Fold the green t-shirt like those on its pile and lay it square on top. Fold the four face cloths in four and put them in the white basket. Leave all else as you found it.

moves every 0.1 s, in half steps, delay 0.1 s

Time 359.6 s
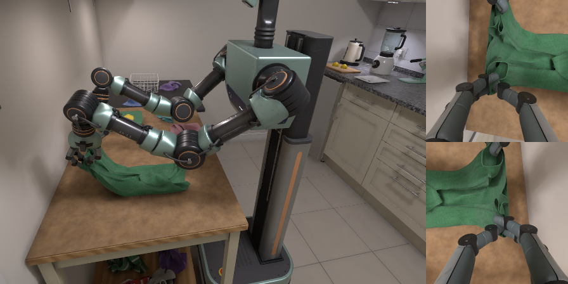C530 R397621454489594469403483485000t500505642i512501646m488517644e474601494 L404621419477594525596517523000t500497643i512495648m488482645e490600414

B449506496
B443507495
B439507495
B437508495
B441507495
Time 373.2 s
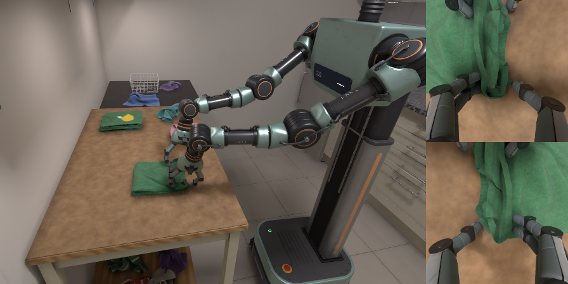C530 R470651465484595473405478480053t500464645i512535647m488535647e553578507 L479651434475595519596523513054t500536645i512464646m488465647e573583423

hold
Lm500499500
hold
Rt500508500i500491500m500492500 Lt500492500i500508500m500508500
Rt500512500i500488500m500488500 Lt500488500i500512500m500512500
Rt500512500i500488500m500488500 Li500512500m500512500
R500506500t500506499i500496499m500496499 Lt500495499i500504500m500504499
Rt500517495i500487497m500488497 Lt500484495i500512497m500513496
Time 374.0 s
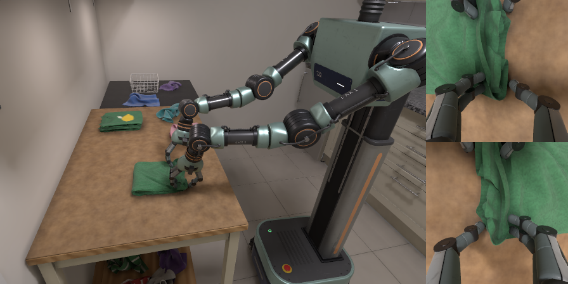C530 R470651465484595473405478480036t500472646i512525647m488526647e553578507 L479651434475595519597523513037t500528646i512473646m488474647e573583423

Rt500526490i500480493m500481494 Lt500475490i500519494m500520493
Rt500525490m500481494 Lt500476491m500520494
Rt500512496i500489497m500488497 L504500501t500490497i500509498m500511498
Rt500501501i500496500m500497500 Lt500502503i500501501m500502501
R504498501t500495504i500501502m500502502 Lt500505504i500498502m500499502
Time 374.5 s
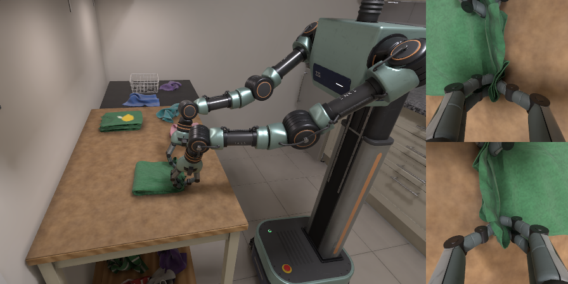C530 R470652465483595473405478480002t500491640i512511643m488511643e553578507 L479652434475595519596523513002t500508639i512488643m488489643e573584423

R503500500t500493504i500502502m500504502
Rm500503502 L503502500t500503502i500499501
R503500500t500497502 Lt500502501i500499501m500499501
L503502500t500502501
Lt500503501i500499501m500498502
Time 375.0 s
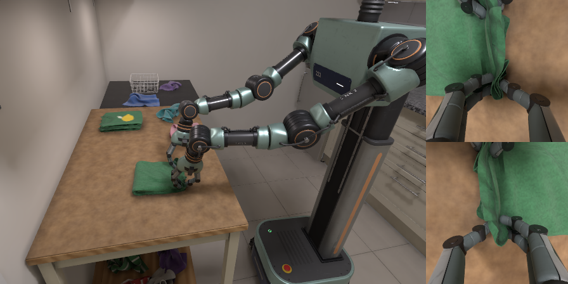C530 R470652465483595473405477480011t500485644i512513645m488513645e553578507 L479652434474595519596523513009t500513643i512486645m488488644e573584423

Li500498501
Ri500501501m500501501 Lt500503501m500498502
Rt500498501
Lm500497502
Lt500501501
hold
Li500499500
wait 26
Rt500500501i500499500 Lt500499500i500501500m500498501
R503502500t500508497i500493498m500494498 Lt500491497i500507498m500504499
R503504500t500517492i500486494m500487495 Lt500482492i500514495m500511496
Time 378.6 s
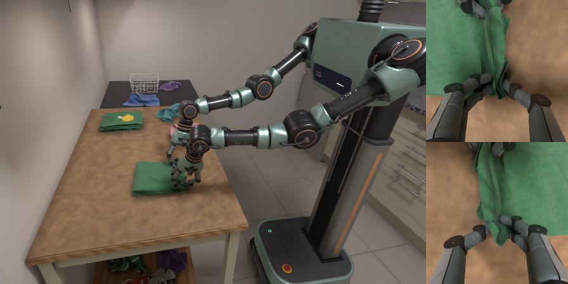C530 R470652465483595473405477480010t500485645i512513646m488513646e553578507 L479652434474595519596523513014t500517645i512484646m488487645e573584423

Rt500524487i500480491m500481492 L500504500t500475487i500520492m500518493
Rt500518490i500484493m500484493 Li500517493m500517493
R506504502t500520489i500483492m500484493 Lm500517493
R506504502500500500500i500483492 L507506500t500482490
R504504501 Li500516493
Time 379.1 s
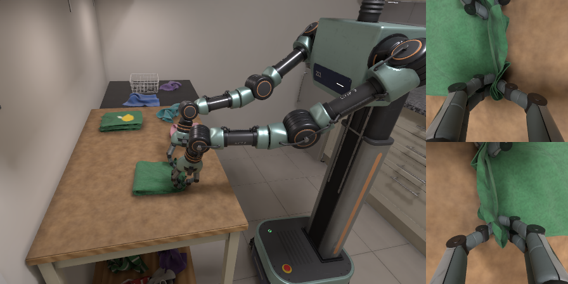C530 R470652465483595473405477480001t500490643i512509645m488509644e553577507 L479652434474595519596524513000t500508642i512491644m488491644e573583423

Rm500484493
R504506501
hold
L504508501
hold
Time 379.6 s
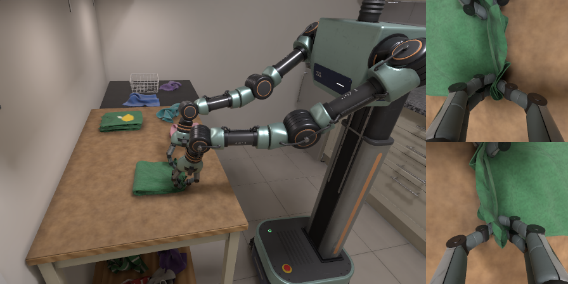C530 R469652465482595473405477480001t500490643i512509645m488508644e552577507 L479652434474595519596524513000t500508642i512491644m488491644e573583423

L506506499
hold
hold
R507506500
hold
L504508501
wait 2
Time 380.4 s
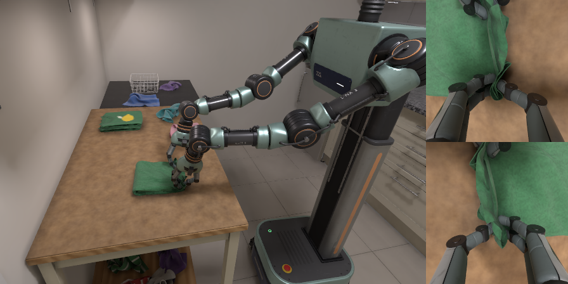C530 R469652465482595473405476480001t500490643i512509645m488509644e552577507 L479652434474595519596524513000t500508642i512491644m488491644e573583423

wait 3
R504500501 L503500500
R503494500 L503494500
R500484500 L500484500
R498472499 L498474499t500481490
R500468500t500515492i500486494m500489495 L496468499t500483491i500514494m500514494
R500468500t500510496i500491497m500494498 L497468500t500489495i500509497m500509497
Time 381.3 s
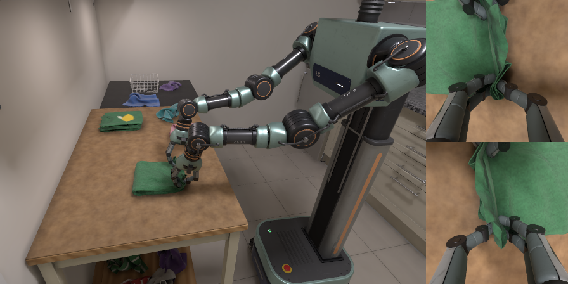C530 R469649465483595473405477480001t500490643i512509645m488508644e553577507 L478649434475595519596523513000t500508642i512491644m488492644e573583423

R499474502t500507498i500493498m500496499 L497472500t500495498i500505499m500505499
R499480502 L500482500t500494498
Rt500508497m500495498 L501490498i500506498
Ri500492497m500494498 Lm500506498
Lt500492497i500507498
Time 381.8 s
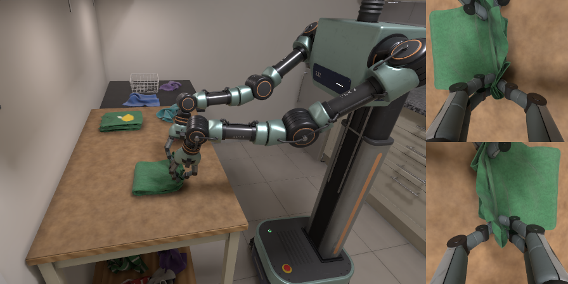C530 R468644465483595473405477480002t500490644i512510646m488509645e553577507 L477643434475595519596523513000t500509643i512491645m488492645e572582424

hold
Rt500509496
Li500508497m500507497
Lt500491496
hold
R504496501
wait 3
R500490500499500502500 L499490502
R497482500499500504500 L497482500499500504500
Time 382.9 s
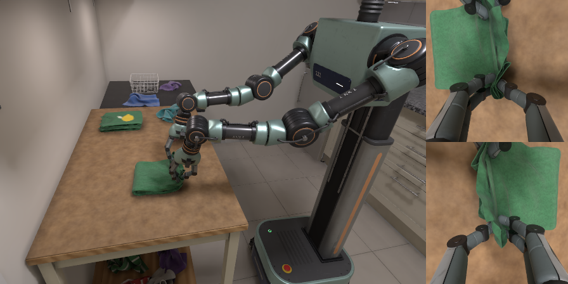C530 R468644465483595473405477480002t500490644i512510646m488509645e553578507 L477643433475595519596523513000t500509644i512491646m488492645e572582423

R493472500500500507500 L493472500498500506500
R490466497500500507500 L491468499498500506500
R488462499498500506500 L487464498500500507500
R488462499497500508500 L487464498500500507500
R487462498499500509500 L487462498499500509500
